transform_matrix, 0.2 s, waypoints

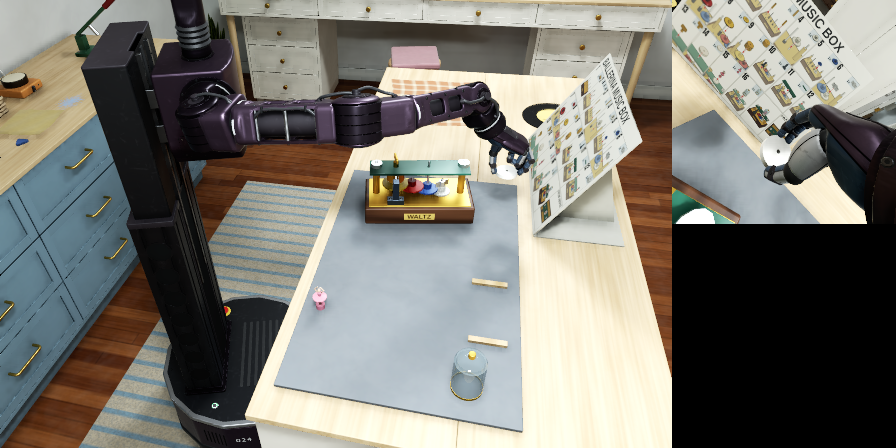R 708 -176 1023, 2 0 -100, 99 -14 2, 40, tips 12 11 105, 20 64 105, 5 64 105, -9 36 47, -18 35 42. Base. Camera 282 -1135 1704, 3 77 -64, 100 -8 -5
matrix: 0.138 0.990 0.022 0.708 0.990 -0.138 -0.001 -0.176 0.003 0.022 -1.000 1.023; gripper: 0.040; thumb: 0.012 0.011 0.105; index: 0.020 0.064 0.105; middle: 0.005 0.064 0.105; ring: -0.009 0.036 0.047; little: -0.018 0.035 0.042
base: 0.000 0.000 0.000

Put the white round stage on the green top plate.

matrix: 0.035 0.999 0.022 0.695 0.999 -0.035 0.003 -0.171 0.003 0.022 -1.000 1.047; gripper: 0.026; thumb: 0.013 0.023 0.103; index: 0.020 0.058 0.104; middle: 0.005 0.059 0.104; ring: -0.008 0.035 0.047; little: -0.018 0.035 0.043
